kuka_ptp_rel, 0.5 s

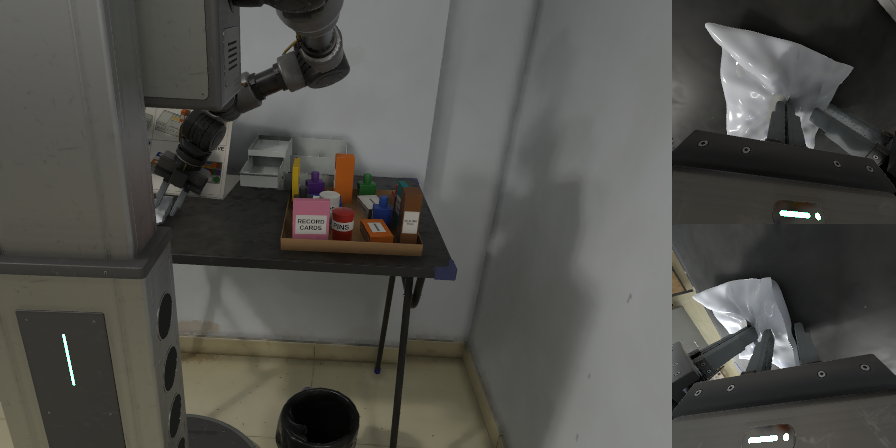R joints 68 11 -113 99 -36 -20 -18, 383 44 748, -2 47 -88, 4 -88 -47, 30. L joints 70 26 -112 111 -52 -26 -10, 378 110 748, 1 -24 -97, 7 -97 24, 2. Torso joints 760. Base. Camera -674 -302 1193, 91 -5 -41, -2 -100 6

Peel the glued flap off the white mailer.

R: PTP_REL {A1 0.60, A2 -1.25, A3 -0.10, A4 -0.73, A5 -1.87, A6 0.52, A7 0.73}
L: PTP_REL {A1 -0.01, A2 0.06, A3 0.00, A4 -0.01, A5 0.05, A6 0.02, A7 -0.08}
L: GRIP(0.0)
